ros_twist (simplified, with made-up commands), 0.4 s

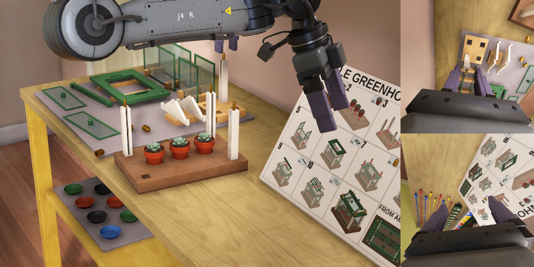R 405 -304 261, 32 -22 -92, 56 83 0, 94. L 372 345 188, 0 0 -100, -94 -35 0, 34. Base. Camera -17 -1251 688, 18 89 -42, 98 -20 0

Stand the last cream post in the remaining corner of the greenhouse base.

right_twist: {linear: {x: 0.000, y: 0.000, z: 0.000}, angular: {x: 0.00, y: 0.00, z: 0.00}}
right_gripper: {position: 0.094}
left_twist: {linear: {x: -0.004, y: 0.017, z: -0.080}, angular: {x: 0.02, y: -0.01, z: 0.00}}
left_gripper: {position: 0.034}
cmd_vel: {linear: {x: 0.000, y: 0.000}, angular: {z: 0.000}}
